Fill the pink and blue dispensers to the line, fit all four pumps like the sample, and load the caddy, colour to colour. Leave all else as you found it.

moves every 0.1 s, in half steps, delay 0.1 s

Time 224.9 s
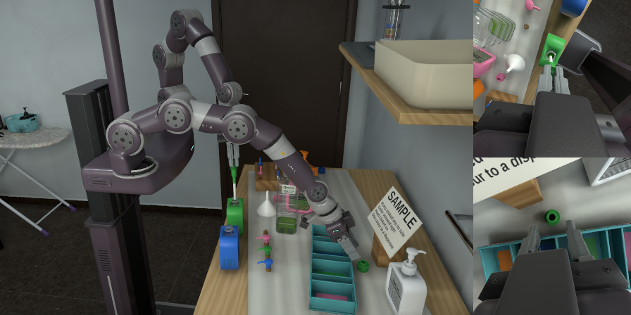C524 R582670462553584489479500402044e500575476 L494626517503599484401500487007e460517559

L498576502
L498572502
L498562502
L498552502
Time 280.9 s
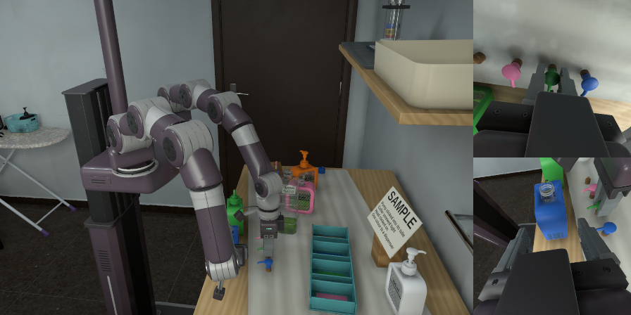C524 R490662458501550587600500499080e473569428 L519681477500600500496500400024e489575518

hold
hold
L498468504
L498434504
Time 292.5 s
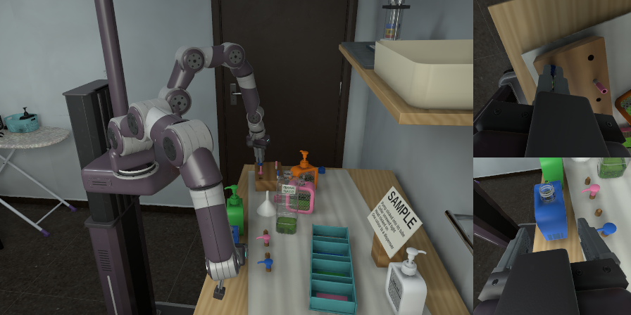C524 R490662458501550587600500499080e472569428 L523669624509598515584500446007e493548605

L498500498
hold
hold
hold
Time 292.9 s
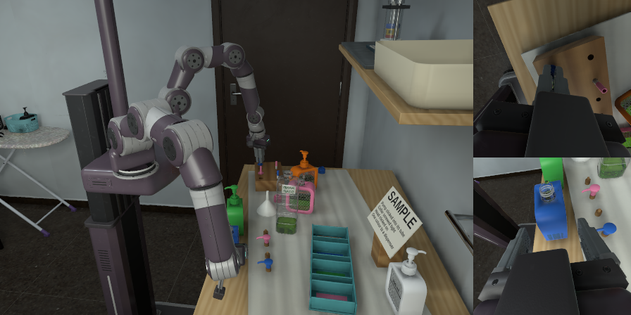C524 R490662458501550587600500499080e472569428 L523669624509598515584500446007e493548605

hold
hold
L498468500
L498434500
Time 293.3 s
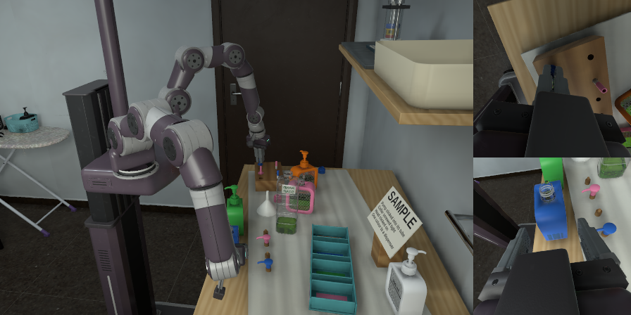C524 R490662458501550587600500499080e472569428 L523669624509598515584500446007e493548605

L498404498
L500394492
L513404468
L527422441
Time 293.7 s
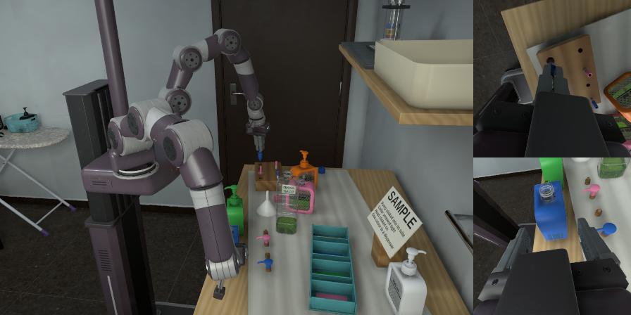C524 R490662458501550587600500499080e472569428 L523652623510598515584500447007e489533602

L540444417
L546464403498500500500
L548476397
L546484401
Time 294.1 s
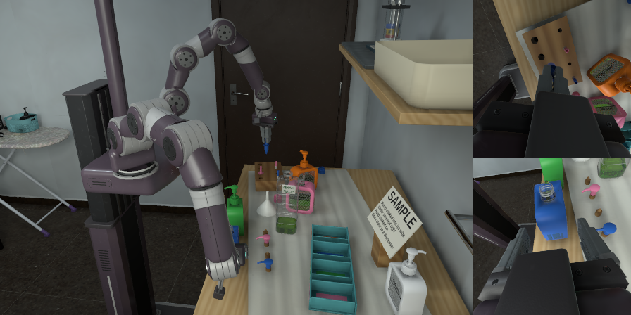C524 R490662458501550587600500499080e472569428 L530640608509598516585501447007e486525591

L540504417
L529528437
L517548464
L508554486
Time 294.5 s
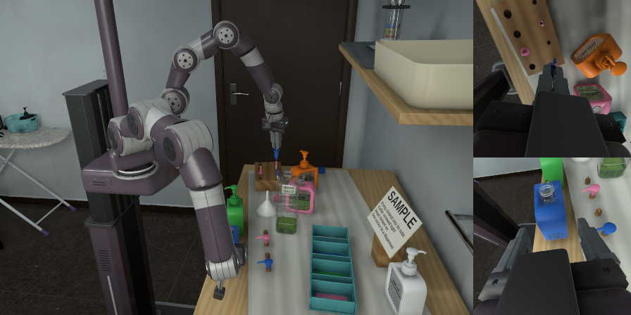C524 R490662458501550587600500499080e472569428 L538641590509598516585501447007e491528581

L500536498
hold
hold
hold
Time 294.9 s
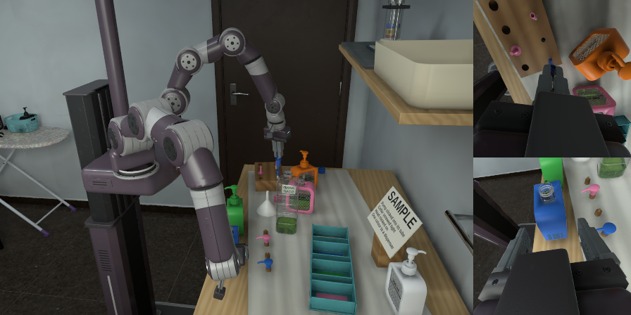C524 R490662458501550587600500499080e472569428 L539648588509598515584500446007e495533580

hold
L500500502
hold
hold
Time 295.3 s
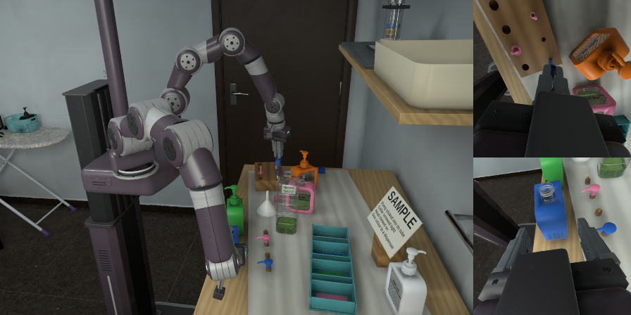C524 R490662458501550587600500499080e472569428 L539648588509598515585500447007e495533580

L498502502
L498506502
L498510502
L498510504
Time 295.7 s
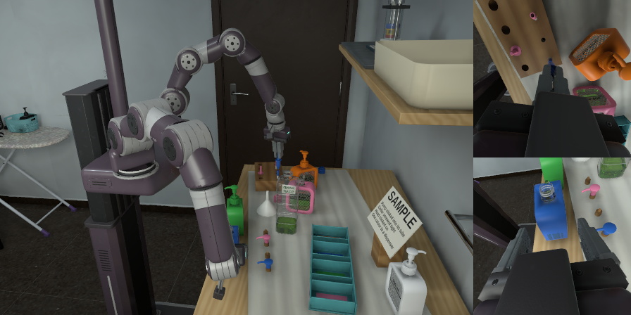C524 R490662458501550587600500499080e472569428 L539649588509598515585500447007e496534580

L498510504
L498510502
L498506502
hold
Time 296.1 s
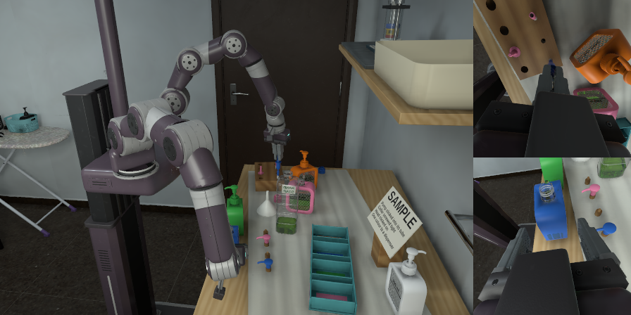C524 R490662458501550587600500499080e472569428 L539651589509598515585500447007e497535580

hold
hold
L498500500
L498508500
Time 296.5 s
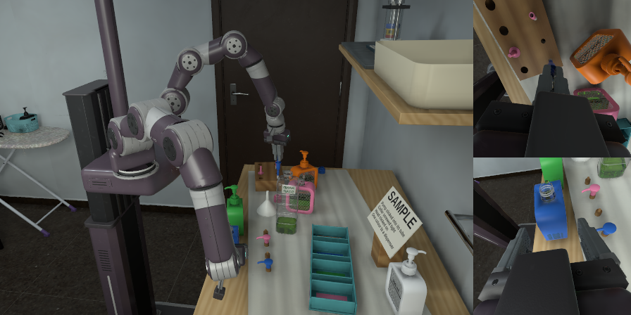C524 R490662458501550587600500499080e472569428 L539652589509598515585500447007e497535580

L498518502
L498522502
L498530502
L498532504
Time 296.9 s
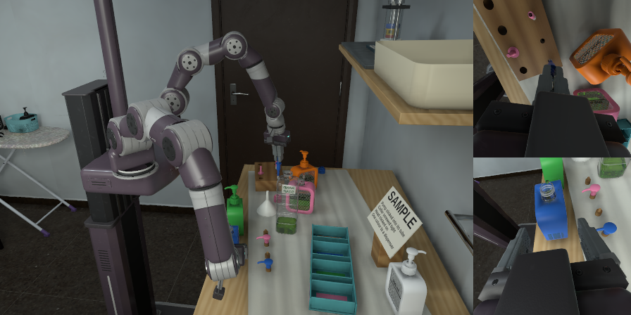C524 R490662458501550587600500499080e472569428 L540653588510598515585500447007e498536580

hold
hold
hold
L496528504
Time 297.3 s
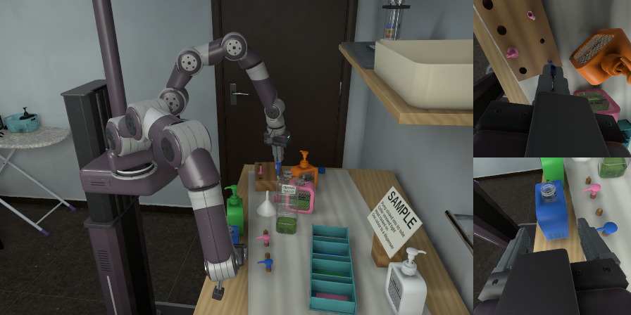C524 R490662458501550587600500499080e473569428 L540653588510598516585500447007e498537580

hold
hold
L496514504
L496498504
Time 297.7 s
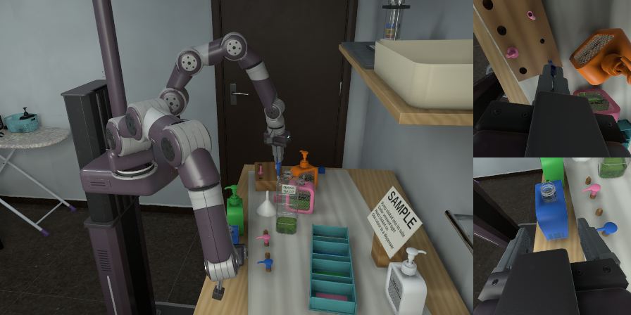C524 R490662458501550587600500499080e473569428 L540653588510598516585500447007e498537580

L498472502
L498440502
L494408500
L492396498500502500500
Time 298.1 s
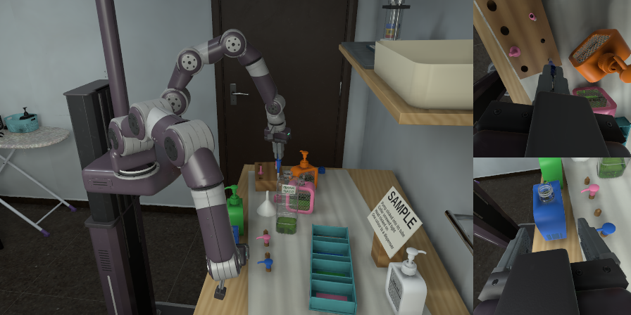C524 R491662458501550587600500499080e472569428 L540648589509598515584500447007e495533580

L488396484500510500500
L485406466500520502500
L475426437500530502500
L464450417498536502500
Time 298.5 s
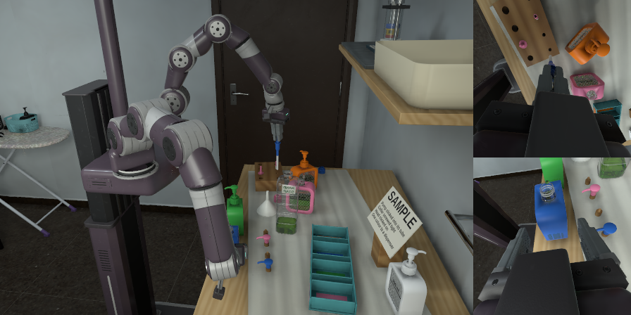C524 R490662458501550587600500499080e472569428 L538627585511598515581500441007e483520579

L458470407498538502500
L456478405498538502500
L458484407500538502500
L460488409498540500500
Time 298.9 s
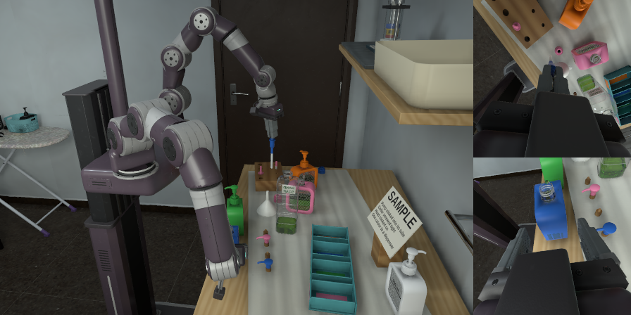C524 R490662458501550587600500499080e472569428 L530619567514598512562500422007e472515572

L460490411498540500500
L462488413498540502500
L462488415498540502500
L462490417498540502500
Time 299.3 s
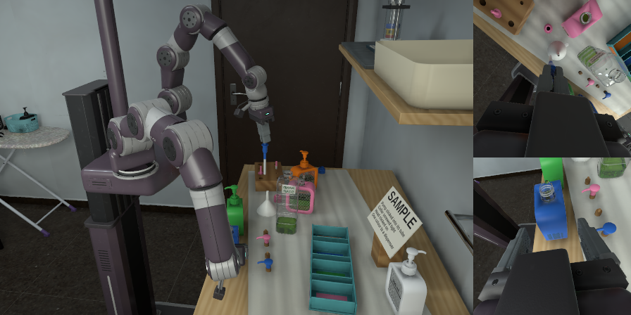C524 R490662458501550587600500499080e472569428 L522617548517598508538501408007e466513567

L462490417498540500500
L462490419498538500500
L462488417498540502500
L462488417500540502500
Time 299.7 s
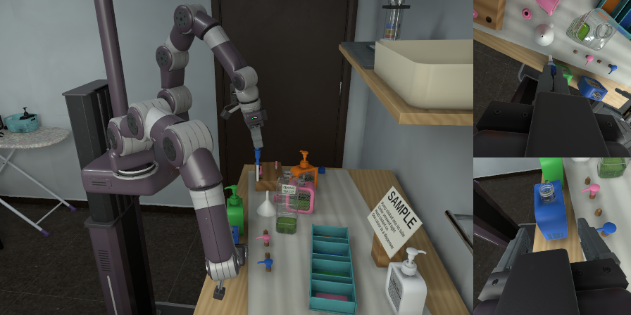C524 R490662458501550587600500499080e472569428 L515615531518598503512501401007e462512562

L462488415498540500500
L460490415498540500500
L460488415498540502500
L460488413500538502500
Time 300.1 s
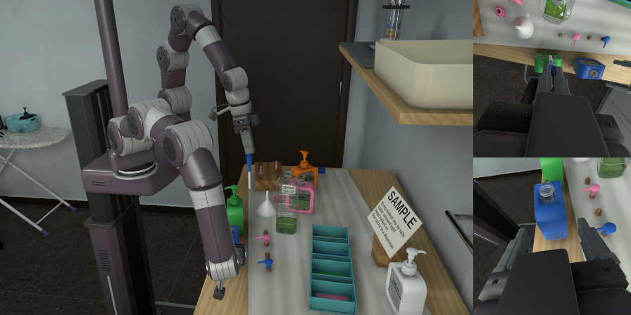C524 R490662458501550587600500499080e473569428 L507612513518598498483501401007e460513557

L458488409498538502500
L458490407498540500500
L456494407498540500500
L456502407498536500500
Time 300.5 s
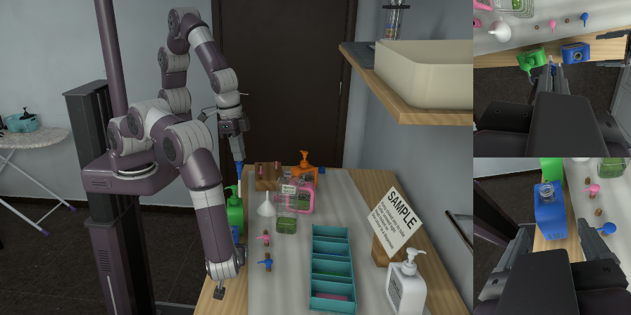C524 R490662458501550587600500499080e473569428 L499610494516598493457501410007e459515549

L460516419498532500500
L468530431498528500500
L479542460498520502500
L488546482498514502500
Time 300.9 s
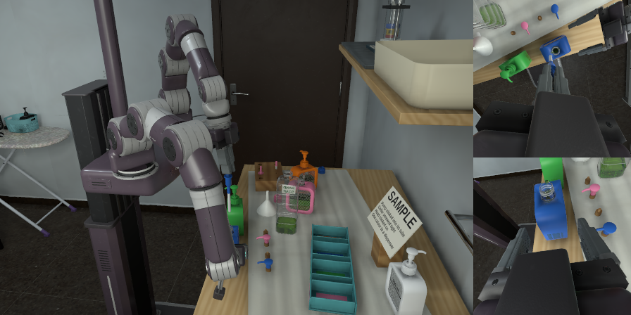C524 R490662458501550587600500499080e473569428 L491614477514598490437501422007e459520538

L494532496
hold
hold
hold
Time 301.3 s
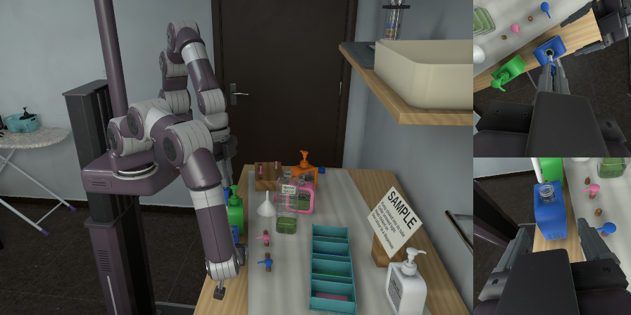C524 R490662458501550587600500499080e473569428 L489620474513599488433500426007e460524535

hold
hold
hold
hold
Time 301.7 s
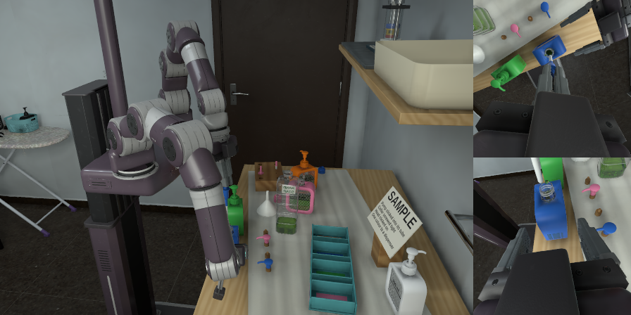C524 R490662458501550587600500499080e473569428 L489620474513599488433500426007e460524535

L504504506
L508514506
L506534506
L502550504500500498500
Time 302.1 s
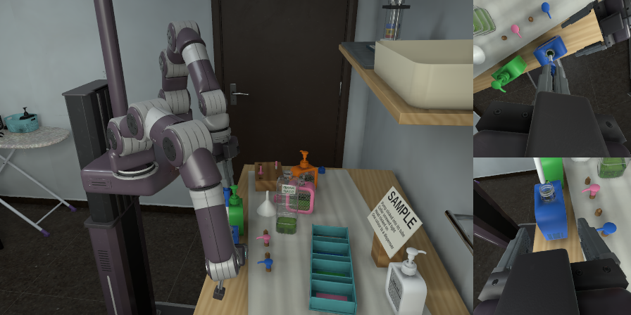C524 R490662458501550587600500499080e473569428 L490622475513599488433500426007e460524534

L498566502
L496574502
L498574502
L498570504
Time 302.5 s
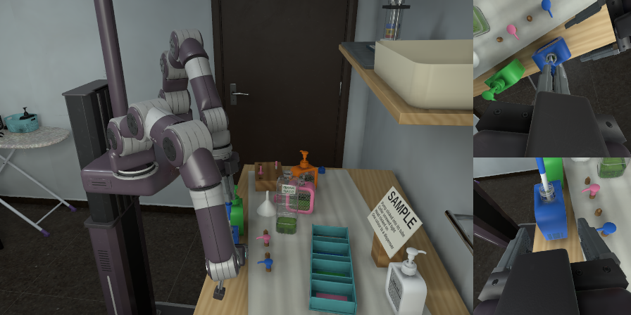C524 R490662458501550587600500499080e473569428 L490635475513598489433501426007e463531529

L500560504
L498550504
L498534502
L498524502
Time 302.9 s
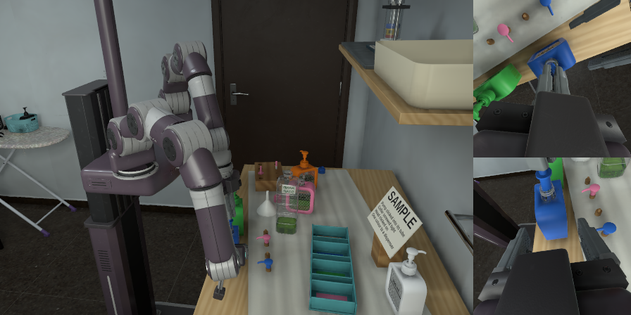C524 R490662458501550587600500499080e473569428 L491648475513598489433500426007e465538524

L498516502
L498508502
hold
hold
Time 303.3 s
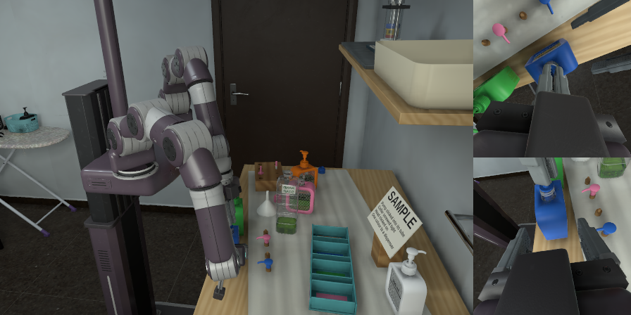C524 R490662458501550587600500499080e473569428 L490652475513598488433500426007e466541522

hold
hold
L500498504
hold
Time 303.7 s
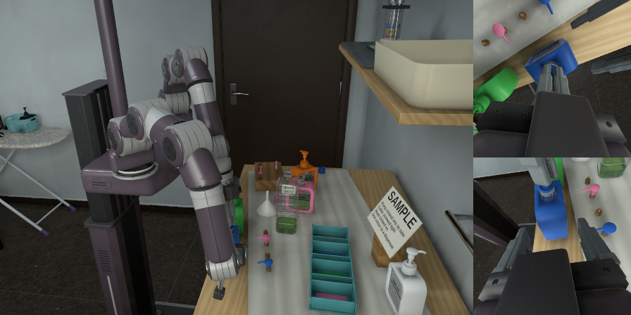C524 R490662458501550587600500499080e473569428 L490652475513598488433500426007e466541522

L498498504
hold
hold
hold
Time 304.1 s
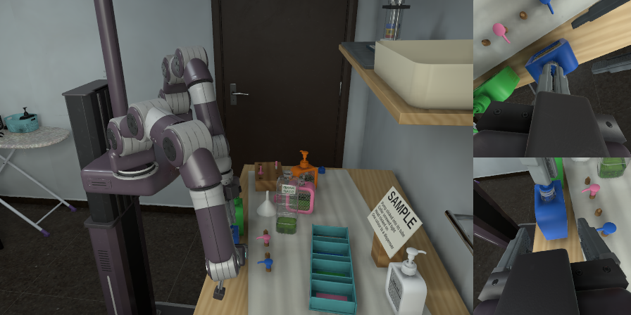C524 R490662458501550587600500499080e473569428 L490652475513598488433500426007e466541523

hold
hold
hold
hold
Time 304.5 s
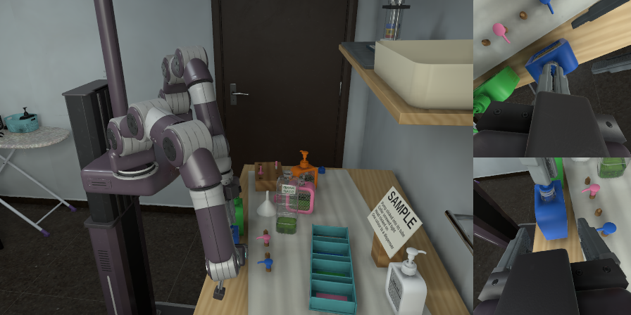C524 R490662458501550587600500499080e473569428 L490652475513598488433500426007e466541523

hold
hold
hold
hold
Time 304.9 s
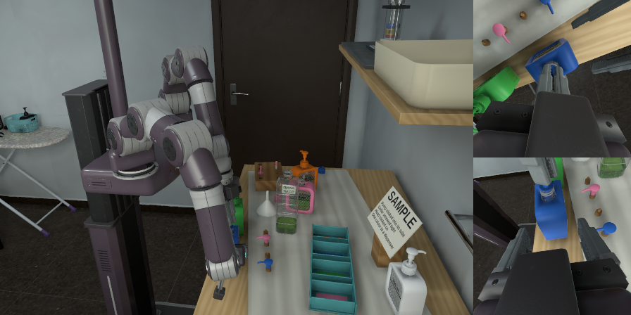C524 R490662458501550587600500499080e473569428 L490652475513598488433500426007e466541523

hold
hold
hold
hold
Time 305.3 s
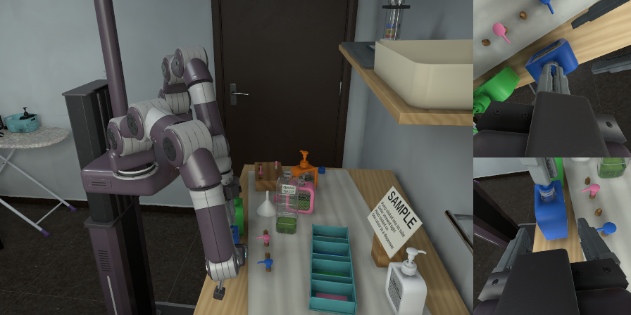C524 R490662458501550587600500499080e473569428 L490652475513598488433500426007e466541523

hold
hold
hold
hold
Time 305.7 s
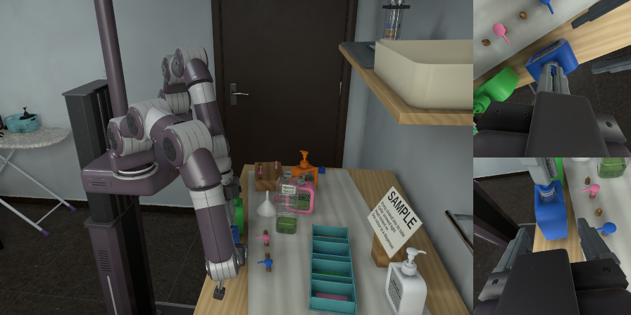C524 R490662458501550587600500499080e473569428 L490652475513598488433500426007e466541523

hold
hold
hold
hold
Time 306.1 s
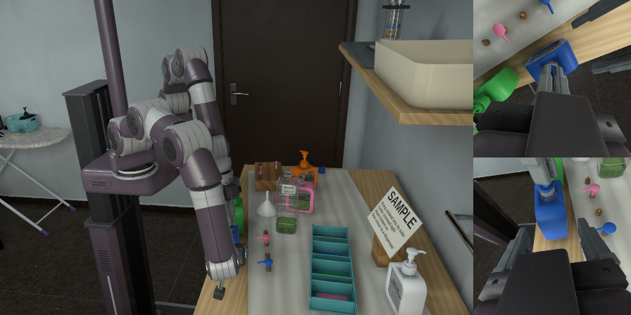C524 R490662458501550587600500499080e473569428 L490652475513598488433500426007e466541523

hold
hold
hold
hold
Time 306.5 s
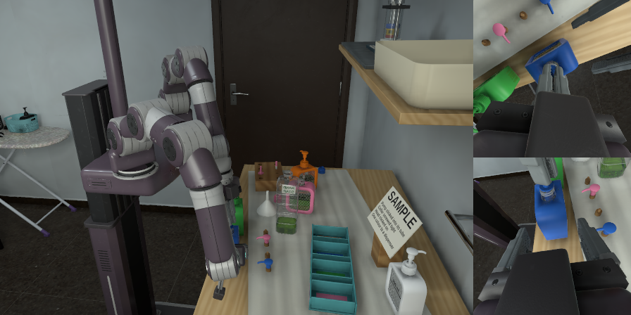C524 R490662458501550587600500499080e473569428 L490652475513598488433500426007e466541523

hold
hold
hold
hold
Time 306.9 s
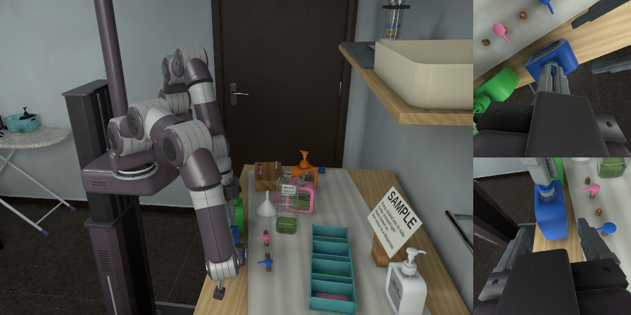C524 R490662458501550587600500499080e473569428 L490652475513598488433500426007e466541523

hold
hold
hold
hold
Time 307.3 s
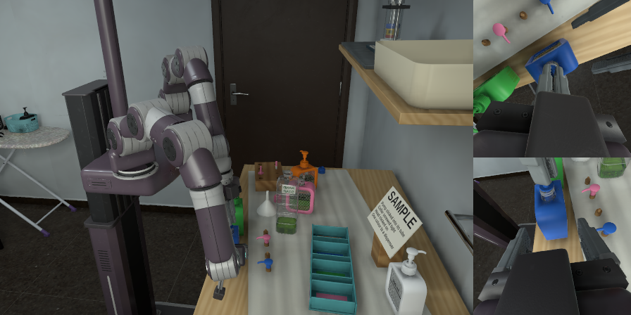C524 R490662458501550587600500499080e473569428 L490652475513598488433500426007e466541523

hold
hold
hold
L498498504500500500523
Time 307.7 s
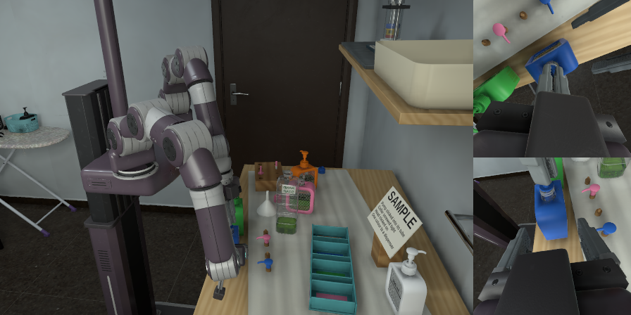C524 R490662458501550587600500499080e473569428 L490652475513598488433500426007e466541523

hold
hold
hold
L500484502
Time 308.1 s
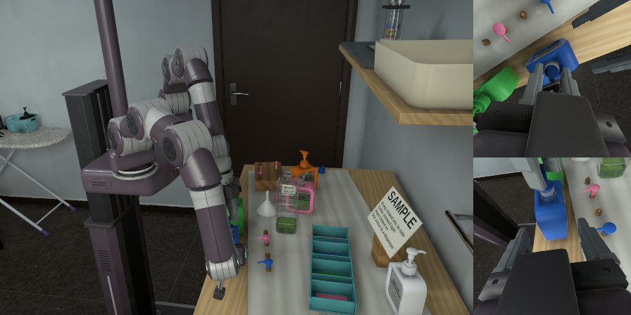C524 R490662458501550587600500499080e473569428 L490652476513598489433500426030e466541523

L498454502
L504428510500496500514
L517414526504488500500
L535418547506480502500
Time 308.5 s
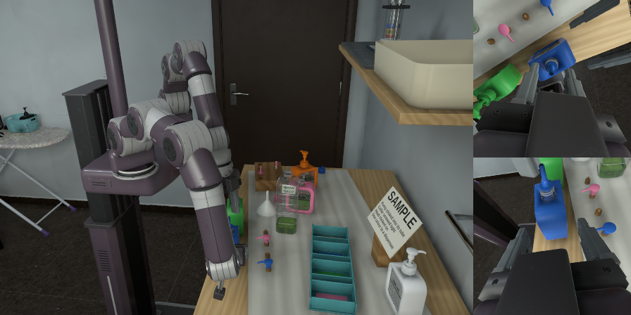C524 R490662458501550587600500499080e473569428 L491644476513598489433500425044e464535526

L553432567508474502500
L566450581510470500500
L570458588510470500500
L570464592510470500500
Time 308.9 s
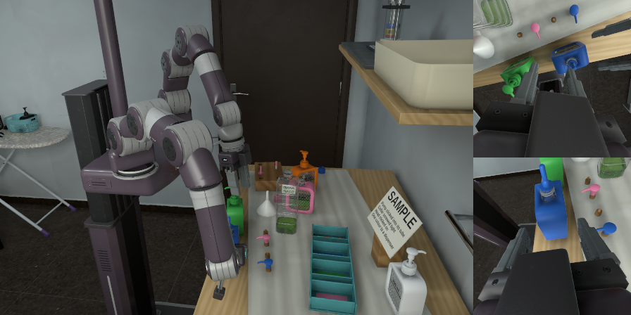C524 R490662458501550587600500499080e473569428 L501630488514599496447504415044e467527536

L570466592510470498500
L570468594512470498500
L570468594510470496500
L570470594510472496500
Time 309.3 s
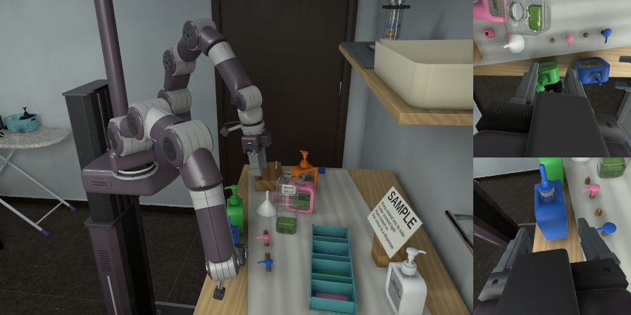C524 R490662458501550587600500499080e472569428 L517623506514599505466509406044e472523545

L570470596510472496500
L570472598508472494500
L570476598508474494500
L568480600508476494500
